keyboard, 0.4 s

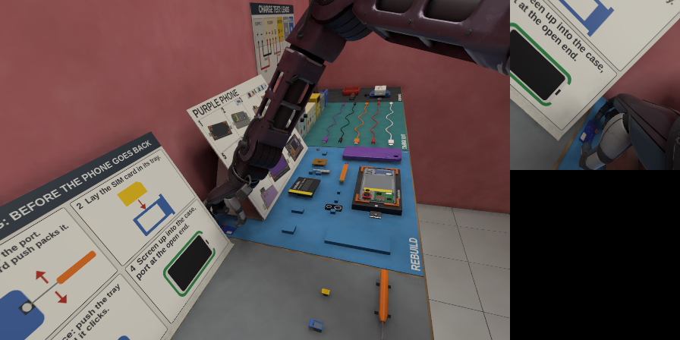R -108 372 492, -1 100 -1, -93 0 36, 25, tips 13 13 97, 13 65 97, 5 37 61, -8 34 55, -18 33 49. Base. Camera 1201, -5 45 89, 99 12 0

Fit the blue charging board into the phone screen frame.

> a5 f5 w5 e2 x13 thumb 1 18 -2 index 3 -18 -2 middle 1 0 -3 ring -1 0 -3 little -1 0 -3
